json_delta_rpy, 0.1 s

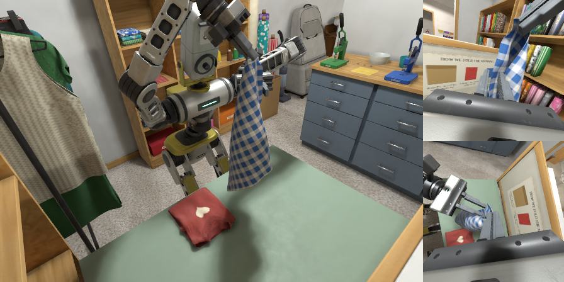R 443 -91 1355, 47 44 -76, 85 1 53, 2. L 453 -60 1251, 82 -57 9, -57 -82 0, 20. Base. Camera 871 -527 1523, -68 47 -57, 60 79 -7

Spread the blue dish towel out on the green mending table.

{"right": {"grip": 0.00}, "left": {"position": {"x": -0.8, "y": -0.6, "z": -5.0}, "rotation": {"roll": 0.0, "pitch": 0.0, "yaw": -2.0}, "grip": 0.15}}
